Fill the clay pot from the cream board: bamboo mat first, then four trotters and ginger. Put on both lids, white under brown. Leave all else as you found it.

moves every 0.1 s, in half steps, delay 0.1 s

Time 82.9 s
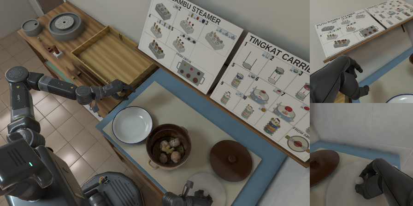C561 R556777280537578550580500441008t515531624i515564625m507544566r490540558l479540553e488757200 L465728392563577510433560457025t515481624i515426625m507456575r490460566l479461559e342695395

R500462500500498500500m500501498r499501499
R500436503500496500500t503518494i503482494
R498412507500492500500t504522492i504478492r500502499
R498394513500486500500t504525490i504475490e541468506
R496388517500482500500t505528488i505472488e546462509
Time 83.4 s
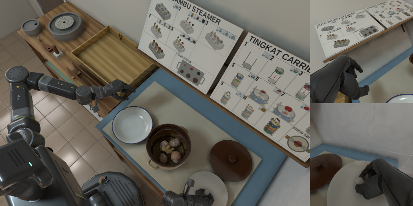C561 R556766281535578551582500443008t514531624i515564625m507545563r490542556l478541551e492754200 L465728392563577510433560457025t515481624i515426625m507456575r490460566l479461559e342695395

R493388519500480500500t505531486i506469486e547462517
R484392530500478500500t505532485i506468484e545468526
R475398541500474500500e545470538
R462414553500472500500e540476550
R448436565500470500500e531486555
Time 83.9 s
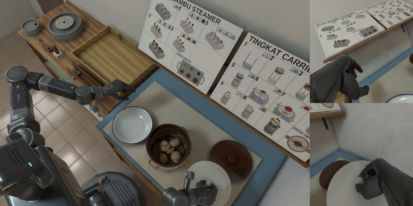C561 R552739288525578557591500459007t514532623i516564625m507545563r490543556l478541551e504745206 L465728392563577510433560457025t515481624i515426625m507456575r490460566l479461559e342694395

R437458573501470499500e522496561
R431476579501472499500e514504563
R427492580500474500500e507510564
R427500580500474500500t507531486i505467484e500510562
R427506577500474500500e495514561
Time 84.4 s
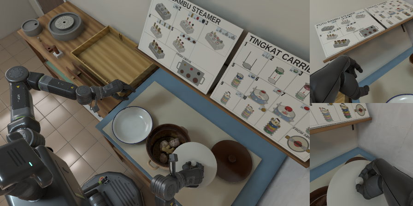C561 R536730307511578561599500483007t514532623i517564625m507545563r490543556l478541551e509744222 L465728392563577510433560457025t515481624i515426625m507456575r490460566l479461559e342694395

R427510577501474501500e493514561
R431514573501476501500e490514555 L499498499
R440514565503478500500e488512546
R452514549501484499500e490510533
R467510529500490500500
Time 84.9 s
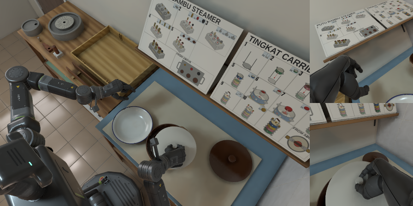C561 R518733327497578562600500505007t516532624i515564625m507545563r490543556l478541551e507747237 L465728392563577510433560457025t515481624i515426625m507456575r490460566l479461559e342694395

R482504513500494500500
R494500503
R499498499
hold
hold
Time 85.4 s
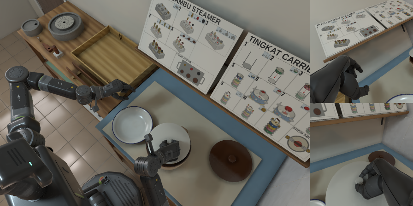C561 R513735332494578562600500510007t516532624i515564625m507545563r490543556l478541551e506748240 L465728392563577510433560457025t515481624i515426625m507456575r490460566l479461559e342695395

hold
hold
R500494494
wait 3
R499506496
R496516496
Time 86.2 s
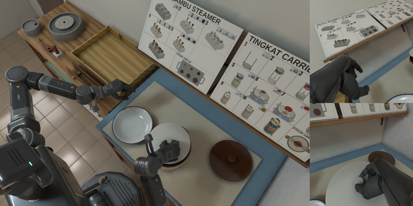C561 R513735332494578562600500510007t516532624i515564625m507545563r490543556l478541551e506748240 L465728392563577510433560457025t515481624i515426625m507456575r490460566l479461559e342695395

R496526496
R499528496
R499532496
R500532497
R500528497
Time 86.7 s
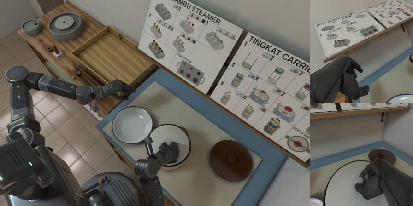C561 R513742331494578562599500510007t516532624i515564625m507545563r490543556l478541551e503751236 L465728392563577510433560457025t515481624i515426625m507456575r490460566l479461559e342695395

R500522497t503532485
R499514496
R500510497t502525490i504475490
Rt501509498i501491498
Rt501499500i500501500
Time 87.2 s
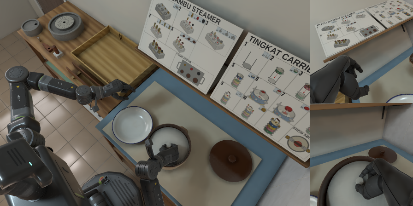C561 R513748331494578562599500510007t515532624i515564625m507545563r490543556l478541551e501754233 L465728392563577510433560457025t515481624i515426625m507456575r490460566l479461559e342695395

Rt501499500
Rt501499500i500501500
Rt501498500i500501500
Rt501497500i500502500
R500496497t500492500i500506500m500501503r500499502l501498502
R499494496m500498507r500498506l500498505
Rt499496500i500503500m500498508r500499504l500498505
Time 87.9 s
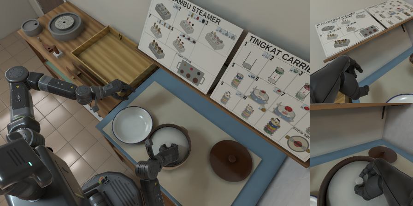C561 R513748331494578562600500510016t516526624i515569625m507545564r490543556l478541552e501754233 L465728392563577510433560457025t515481624i515426625m507456575r490460566l479461559e342695395

R500498497m499499507r500499502l500500502
Rr500498504l501500502
Rm500500502
Rm500500502l500500502
R500492497r500500502l500500502
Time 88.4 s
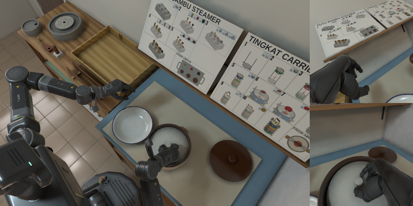C561 R513748331494578562600500510021t515522624i515572625m506543573r491539564l479539557e501754233 L465728392563577510433560457025t515481624i515426625m507456575r490460566l479461559e342695395

R500480494
R509464492t500494500i500506500r500501501l500500502e517482507
R522454488500502500500t500492500i500507500l500500501e524476508
R548452484501506501500e525472504
R576464483501512501500e524472494
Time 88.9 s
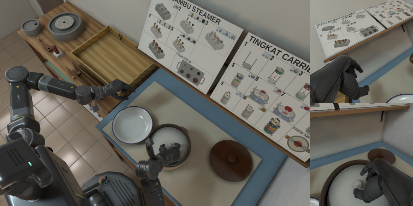C561 R514742330494578562600500509028t515517624i515577625m506543574r491540566l478539560e504751234 L465728392563577510433560457025t515481624i515426625m507456575r490460566l479461559e342695395

R602474481500516500500
R614486480500516500500
R616498482500516500500
R616510482500518500500
R613524482500518500500
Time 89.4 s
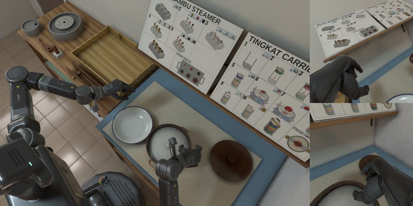C561 R539736326501578562600501497032t515514624i515579625m506543574r491540566l479539560e509745232 L465728392563577510433560457025t515481624i515426625m507456575r490460566l479461559e342695395

R609536483501518499500
R604548484501518499500e502498496
R601558484500518497500
R597564485500518497500
R593568486500518497500
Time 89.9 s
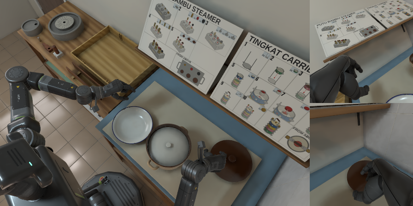C561 R568746322510578561598501482032t515514624i515579625m506543574r491540566l479539560e510743231 L465728392563577510433560457025t515481624i515426625m507456575r490460566l479461559e342695395

R587568489500516500500
R578562491500516500500
R563550492500512497500
R541536495500508497500
R523518496
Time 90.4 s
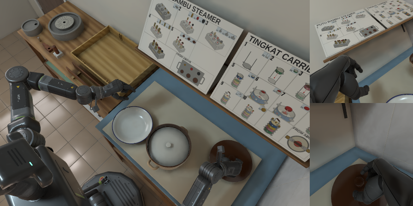C561 R590763319518578559595501469032t515514624i515579625m506543574r491540566l479539560e510743237 L465728392563577510433560457025t515481624i515426625m507456575r490460566l479461559e342695395

R507506499
R500500497500502500500
hold
hold
R499508501
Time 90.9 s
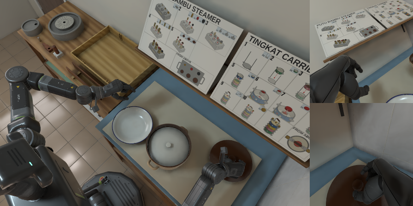C561 R593765319520578559595500467032t515514624i515579625m506543574r491540566l479539560e510743238 L465728392563577510433560457025t515481624i515426625m507456575r490460566l479461559e342695395

R498518504
R498532507e497504506
R501538507t500504500i500497500
R501534507t500506500i500495500
R501522504i500495500
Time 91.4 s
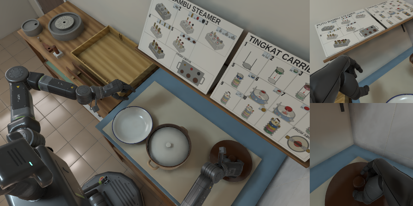C561 R593772320520578559594500467031t515515624i515579625m506543574r491540566l479539560e509744240 L465728392563577510433560457025t515481624i515426625m507456575r490460566l479461559e342695395

R500508503t500504500i500495500
Rt500503500i500496500
Rt500499500i500499500
R500498497t500503499i500495499m500500499l500500499
Rt500501500i500498500m500501500l501500500
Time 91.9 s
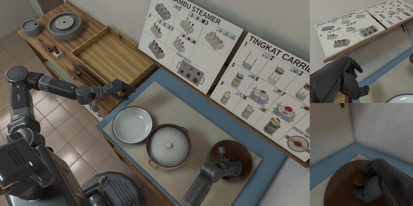C561 R593775321520578559594500467023t515520624i515572625m506543574r491540566l478539560e508745241 L465728392563577510433560457025t515481624i515426625m507456575r490460566l479461559e342695395

Rt500504500i500496500
Ri500497501m500500501
Rt500503500i500496500
Rt500503501i500495500
Rt500503500i500498499
Rt500502500i500496499
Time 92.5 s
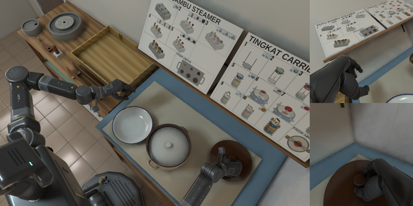C561 R593775321520578559594500467016t515525625i515567626m506543575r491540566l479539559e508745241 L465728392563577510433560457025t515481624i515426625m507456575r490460566l479461559e342695395

Rt500509498i501489497m500500497r499500498l500500498
Rt501516496i502482495r500500497
Rt501517495i503481494m500500497r500500497l500500497
Rt501518495m500500497r500500497
Rm500500497r500500497l501500498
Rm500500497r500500497l501501498
Rm500500497r500500497l500501498
hold
Rm500500497r500501497l500500498
hold
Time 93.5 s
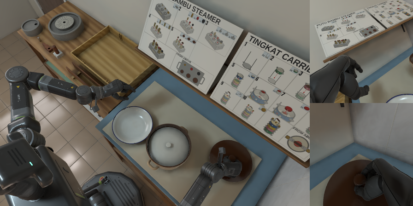C561 R593775321520578559594501467012t516527624i516565625m506544566r491540558l479540553e508745241 L465728392563577510433560457025t515481624i515426625m507456575r490460566l479461559e342695395

R497496500m500500497l500501498
hold
Rm500501498r499501499
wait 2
R499482499r500502499l500501499
R496466498
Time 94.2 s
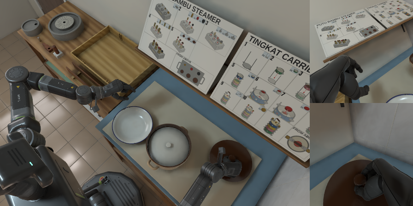C561 R593775321520578559594501467013t516527624i516565625m506545563r490542556l478541551e508745241 L465728392563577510433560457025t515481624i515426625m507456575r490460566l479461559e342695395

R493436501501496499500
R483410502501492499500
R470392506501490499500
R459386508501486499500e519472485
R451386512501482499500e521470487
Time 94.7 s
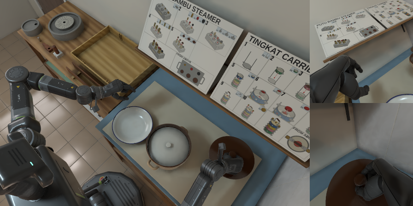C561 R589757323517578560596500472012t513528624i516564625m506545563r490543555l478542551e511742239 L465728392563577510433560457025t515481624i515426625m507456575r490460566l479461559e342695395

R446390511503482500500e519470491
R436398512503480500500t505517495e516476494
R424404512503478500500e512480495
R410422511503478500500e507488493
R399438510503478500500e502496493
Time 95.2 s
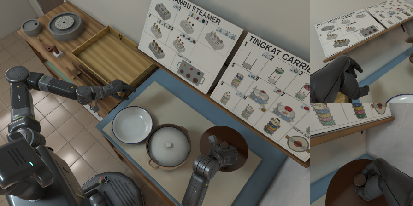C561 R572732326507577564599500489012t514527624i516564625m506545563r490543555l478542551e515736236 L465728392563577510433560457025t515481624i515426625m507456575r490460566l479461559e342695395

R389462511501476501500e496506493
R386476511501478501500e492514494
R382492509503478500500e489520494
R382500509503478500500e488524495
R382510509501478501500e485526498
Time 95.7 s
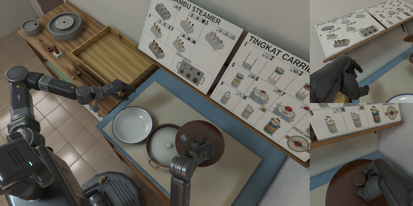C561 R543725329495576565600499508012t514527624i516564625m506545563r490543555l478542551e513738234 L465728392563577510433560457025t515481624i515426625m507456575r490460566l479461559e342694395

R385512510503480503500e482526500
R392520509501480501500t505518495i502484496
R409524507503482500500
R435520505501488501500
R459512502501492501500
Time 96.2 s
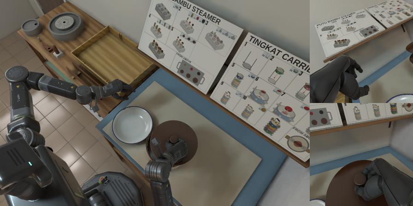C561 R517731332484574565597499524011t516528624i515564625m506545562r490543555l478542551e508745234 L465728392563577510433560457025t515481624i515426625m507456575r490460566l479461559e342694395

hold
R494498497
hold
hold
R499500496504500499500
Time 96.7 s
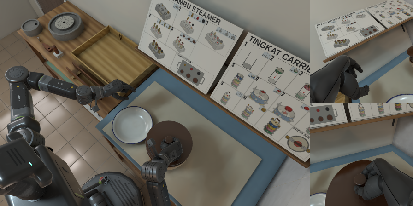C561 R513732333482574565596500527011t516528624i515564625m506545562r490543555l478542551e507747234 L465728392563577510433560457025t515481624i515426625m507456575r490460566l479461559e342694395

R499506496507500499500
R499516496
R499522496504500499500
R499528496
R499528496t502517495
